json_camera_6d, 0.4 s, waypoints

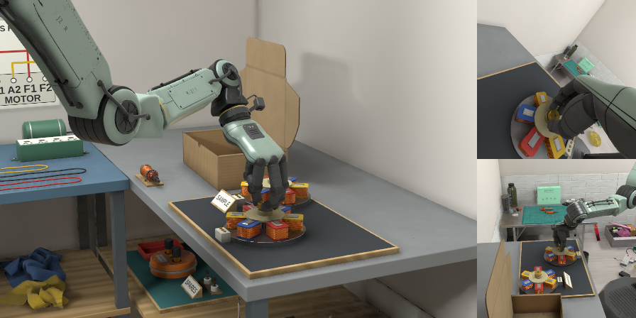R 52 82 1541, 1 97 25, 61 19 -77, 20, tips 19 36 148, 31 74 150, 8 75 149, -13 52 67. Camera 550, 0 -97 -25
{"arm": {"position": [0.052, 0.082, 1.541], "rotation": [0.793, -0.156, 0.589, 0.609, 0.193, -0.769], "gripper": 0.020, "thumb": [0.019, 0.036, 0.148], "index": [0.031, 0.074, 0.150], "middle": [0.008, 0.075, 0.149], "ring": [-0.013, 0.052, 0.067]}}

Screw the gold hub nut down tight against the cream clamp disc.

{"arm": {"position": [0.053, 0.082, 1.540], "rotation": [0.375, -0.229, 0.898, 0.927, 0.092, -0.364], "gripper": 0.023, "thumb": [0.019, 0.034, 0.148], "index": [0.031, 0.077, 0.150], "middle": [0.008, 0.077, 0.150], "ring": [-0.013, 0.052, 0.067]}}
